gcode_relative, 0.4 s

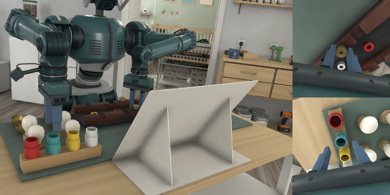R 596 -404 131, 0 0 -100, -100 2 0, 54. L 422 -15 71, 0 0 -100, -84 -54 0, 27. Base. Camera 1290 -630 444, -76 58 -30, 58 81 10

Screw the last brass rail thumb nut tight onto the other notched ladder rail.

T2 G91 G1 X0.0 Y0.0 Z0.0 A0.0 B0.0 C-7.5 S15.0
